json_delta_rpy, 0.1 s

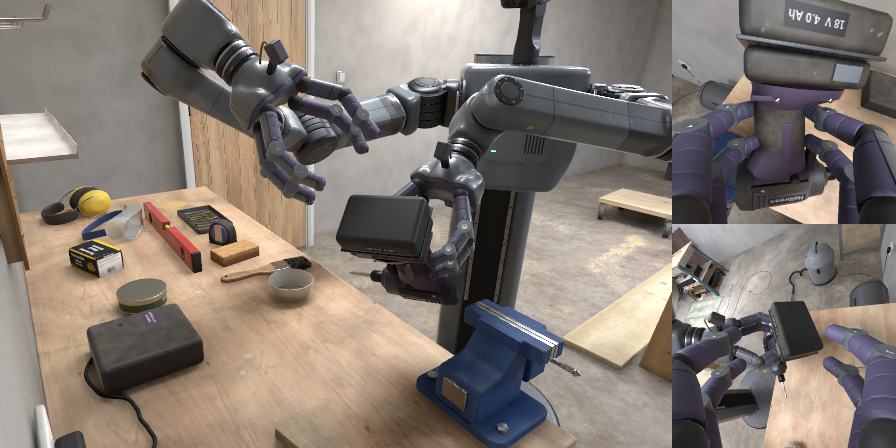R 712 -354 371, 13 77 -63, 76 -48 -43, 99, tips 22 -59 175, 22 59 176, -22 60 175, -22 -60 176. L 682 -242 227, 66 -35 -66, -42 -91 6, 50, tips 22 30 176, 22 -40 176, -22 -36 175, -22 34 175. Camera 1330 -251 518, -92 -15 -36, -17 98 2

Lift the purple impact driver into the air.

{"right": {"position": {"x": 0.2, "y": 1.9, "z": 0.7}, "rotation": {"roll": 0.3, "pitch": -0.2, "yaw": 0.0}}, "left": {"position": {"x": 5.3, "y": 5.3, "z": 4.5}, "rotation": {"roll": 1.0, "pitch": -2.3, "yaw": -3.4}, "grip": 0.24}}
